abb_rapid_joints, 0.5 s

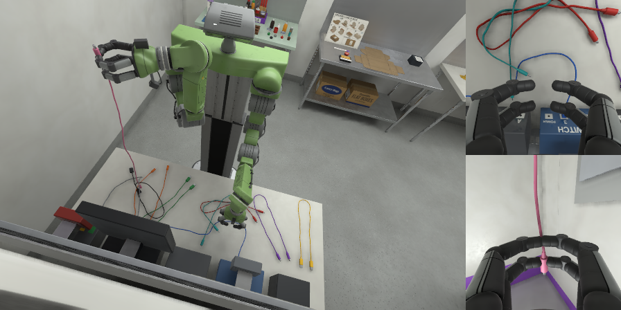R joints -32 47 77 49 47 116 59, 465 -255 769, 45 -89 -7, 89 45 0, 0, tips 18 -5 129, 18 4 129, -18 11 129, -18 -10 129. L joints 2 0 67 49 119 149 28, 553 210 129, 5 0 -100, 0 100 0, 23, tips 18 19 131, 18 -20 130, -18 -20 131, -18 19 130. Torso joints 745. Base. Camera 893 155 1124, -59 -2 -81, -22 96 14
T_ROB_R: MoveAbsJ [-31.7,47.1,76.6,49.1,46.7,116.1,58.6], vmax, fine, tool0;
T_ROB_R: g_MoveTo 0.0;
T_ROB_R: Set_thumb [17.6,-5.5,128.9];
T_ROB_R: Set_index [18.4,3.6,128.9];
T_ROB_R: Set_middle [-18.4,11.0,128.8];
T_ROB_R: Set_ring [-18.4,-9.9,128.9];
T_ROB_L: MoveAbsJ [1.6,-0.3,67.2,49.0,119.5,148.7,27.7], vmax, fine, tool0;
T_ROB_L: g_MoveTo 22.7;
T_ROB_L: Set_thumb [18.5,19.2,130.8];
T_ROB_L: Set_index [18.4,-19.5,130.4];
T_ROB_L: Set_middle [-18.4,-19.5,130.6];
T_ROB_L: Set_ring [-18.4,18.8,130.4];
Set_torso [744.5];
Set_base [0.0,0.0,0.0];

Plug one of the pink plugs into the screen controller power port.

T_ROB_R: MoveAbsJ [-31.6,62.5,72.6,38.0,50.8,107.8,62.6], vmax, fine, tool0;
T_ROB_R: Set_thumb [18.4,14.9,111.8];
T_ROB_R: Set_index [18.4,-26.9,100.5];
T_ROB_R: Set_middle [-18.4,-19.8,101.6];
T_ROB_R: Set_ring [-18.4,21.5,101.1];
T_ROB_L: MoveAbsJ [1.6,-0.1,66.6,49.6,119.2,149.1,27.4], vmax, fine, tool0;
T_ROB_L: Set_thumb [18.5,19.3,130.8];
T_ROB_L: Set_index [18.4,-19.6,130.3];
T_ROB_L: Set_middle [-18.4,-19.6,130.5];
T_ROB_L: Set_ring [-18.4,18.8,130.2];
Set_base [0.0,0.1,0.0];
